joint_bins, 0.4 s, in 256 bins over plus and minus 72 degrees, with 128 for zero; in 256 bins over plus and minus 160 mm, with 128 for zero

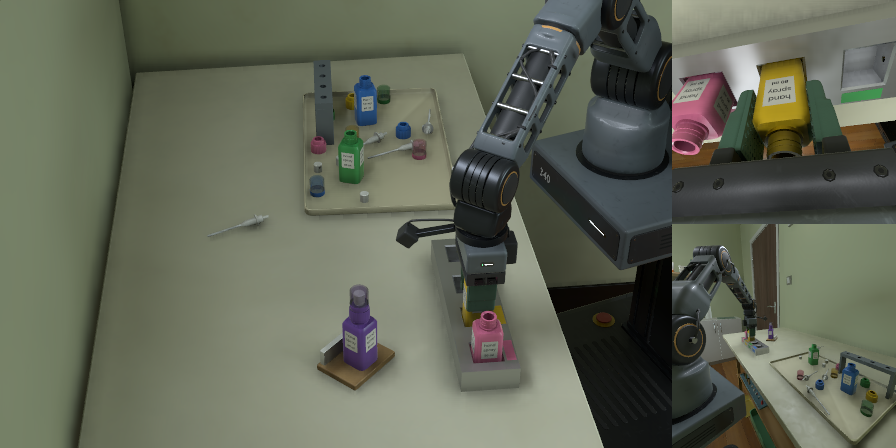R joints -35 38 84 -1 58 52, 492 296 82, 0 -1 -100, -29 -96 1, 37. Torso joints 408. Base. Camera 1086 1373 1082, -27 -76 -58, -93 36 -3

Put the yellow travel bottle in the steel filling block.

128 132 129 128 123 128 0 128 128 128 128
